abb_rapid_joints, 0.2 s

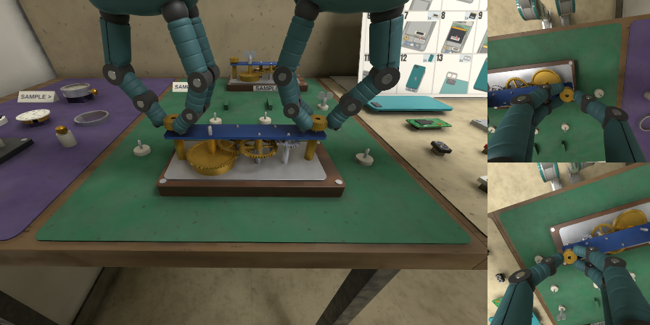R joints 97 52 -68 121 -92 91 -167, 392 -81 78, 0 0 -100, 23 97 0, 13, tips 0 -16 146, 12 14 147, -12 13 147. L joints 133 52 -112 121 -76 57 166, 394 79 76, -1 0 -100, 18 98 -1, 13, tips 0 15 145, 12 -15 147, -12 -15 146. Torso joints 421. Base. Head 0 37. Camera 188 0 165, 80 0 -60, 0 -100 0
T_ROB_R: MoveAbsJ [97.1,52.4,-68.5,121.4,-92.3,91.1,-166.6], vmax, fine, tool0;
T_ROB_R: g_MoveTo 12.7;
T_ROB_R: Set_thumb [0.0,-15.8,145.5];
T_ROB_R: Set_index [11.5,14.5,147.0];
T_ROB_R: Set_middle [-11.5,13.5,146.6];
T_ROB_L: MoveAbsJ [133.4,51.8,-112.2,120.5,-76.1,57.2,165.5], vmax, fine, tool0;
T_ROB_L: g_MoveTo 12.6;
T_ROB_L: Set_thumb [0.0,15.0,145.4];
T_ROB_L: Set_index [11.5,-14.8,146.6];
T_ROB_L: Set_middle [-11.5,-14.7,146.3];
Set_torso [421.4];
Set_base [0.0,0.0,0.0];
Set_head [0.1,36.9];

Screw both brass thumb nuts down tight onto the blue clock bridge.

T_ROB_R: MoveAbsJ [97.1,52.2,-68.4,121.2,-92.3,91.2,-164.6], vmax, fine, tool0;
T_ROB_R: g_MoveTo 0.1;
T_ROB_R: Set_thumb [0.0,-4.7,140.8];
T_ROB_R: Set_index [11.5,5.4,143.2];
T_ROB_R: Set_middle [-11.5,5.5,144.0];
T_ROB_L: MoveAbsJ [133.1,51.9,-112.0,120.5,-76.2,57.4,163.6], vmax, fine, tool0;
T_ROB_L: g_MoveTo 0.0;
T_ROB_L: Set_thumb [0.0,4.0,141.4];
T_ROB_L: Set_index [11.5,-5.9,142.9];
T_ROB_L: Set_middle [-11.5,-7.4,143.7];
Set_base [-0.1,-0.2,0.0];
